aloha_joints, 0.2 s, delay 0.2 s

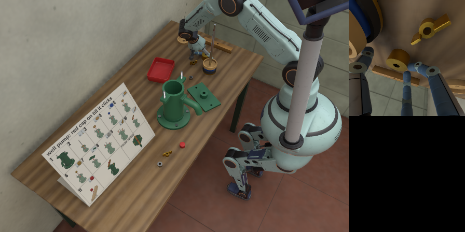R joints 7 48 86 -38 50 40, 489 -191 748, -17 -48 -86, 95 -32 0, 57, tips 0 -84 146, 9 5 145, -13 8 147. Torso joints 210. Base. Camera -79 982 1897, 32 -50 -80, -84 -54 0
[0.125, 0.831, 1.499, -0.664, 0.876, 0.699, 0.40, 0.000, -0.084, 0.146, 0.009, 0.005, 0.145, -0.013, 0.008, 0.147, 0.210, 0.000, 0.000, 0.000]

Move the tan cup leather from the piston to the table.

[0.131, 0.716, 1.505, -0.627, 0.945, 0.589, 0.44, 0.000, -0.090, 0.144, 0.010, 0.006, 0.147, -0.013, 0.008, 0.147, 0.210, 0.000, 0.000, 0.000]
